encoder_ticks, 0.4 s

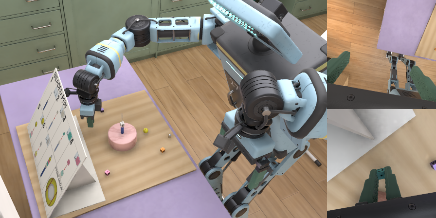R joints 109 32 -95 68 -91 81 -118, 618 -249 62, 1 0 -100, -44 -90 -1, 13. L joints 5 139 39 85 135 -101 25, 441 351 457, 0 0 -100, 0 -100 0, 110. Torso joints 430. Base. Camera 839 694 1109, -35 -61 -71, -90 44 6
3293,2416,968,2826,1011,2971,710,13,2110,3625,2489,3020,3588,894,2334,110,430,0,0,2048

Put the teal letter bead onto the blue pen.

3388,2444,1010,2948,1055,3081,674,0,2110,3625,2489,3020,3588,894,2334,110,430,0,0,2048
